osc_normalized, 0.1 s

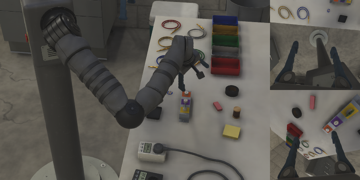R 548 -261 123, 38 31 -87, -84 -27 -47, 124. L 340 -17 346, 0 0 -100, -51 -86 0, 124. Camera -94 -1564 1250, 22 74 -64, 95 -30 -1

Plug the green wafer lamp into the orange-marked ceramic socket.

[-0.052, -0.053, 0.002, -0.093, 0.043, 0.122, -1.00, 0.000, 0.000, 0.000, 0.000, 0.000, 0.000, -1.00]
